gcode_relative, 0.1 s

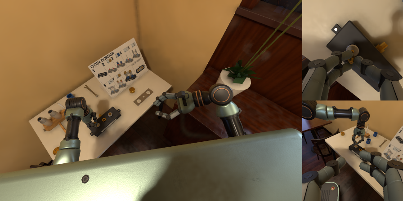R 333 -73 401, 11 88 -46, 99 -7 11, 24, tips 0 -21 145, 12 20 146, -12 20 146. L 429 316 101, -5 1 -100, 99 -16 -5, 1, tips 0 11 145, 12 -8 146, -12 -7 146. Base. Head -8 61. Camera 117 -10 874, 48 -7 -88, -15 -99 0

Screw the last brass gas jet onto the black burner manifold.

T1 G91 G1 X0.0 Y0.0 Z0.0 A0.0 B0.0 C0.0 S23.8
T2 G91 G1 X-0.5 Y0.2 Z-4.0 A-0.3 B-0.4 C0.1 S0.0
